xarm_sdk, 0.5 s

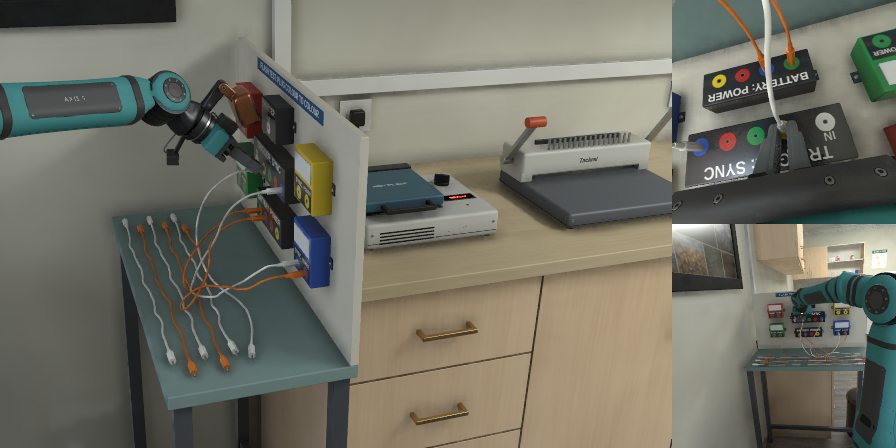R 705 -110 221, 66 -38 -64, 50 87 0, 9. Base. Camera -421 -1255 797, 71 58 -40, 65 -76 3
arm.set_servo_cartesian([704.8, -109.8, 221.2, -179.8, 49.9, 150.1])
arm.set_gripper_position(71)
base.move(0.0, 0.0, 0.0)

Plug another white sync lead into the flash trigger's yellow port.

arm.set_servo_cartesian([702.9, -108.4, 221.7, -179.9, 50.2, 150.2])
arm.set_gripper_position(163)
base.move(0.3, -0.1, 0.0)
